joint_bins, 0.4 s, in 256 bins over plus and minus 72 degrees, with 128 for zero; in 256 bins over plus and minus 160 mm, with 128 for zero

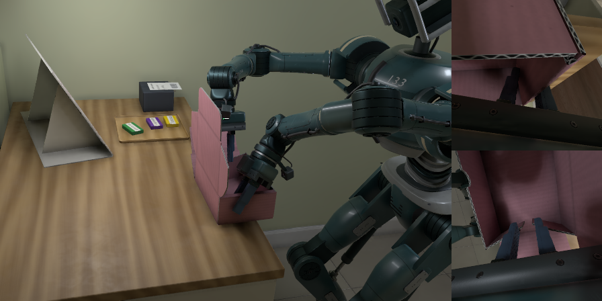R joints 83 31 -81 89 -86 83 -37, 496 -72 875, -2 28 -96, 100 7 0, 26. L joints 107 20 -123 107 -118 76 -88, 516 120 846, 56 27 -79, -4 95 30, 24. Torso joints 301. Base. Camera 838 1043 1464, -27 -86 -44, -96 26 7

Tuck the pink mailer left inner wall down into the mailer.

128 128 128 128 128 128 128 67 126 127 127 127 125 127 130 64 128 128 128 128
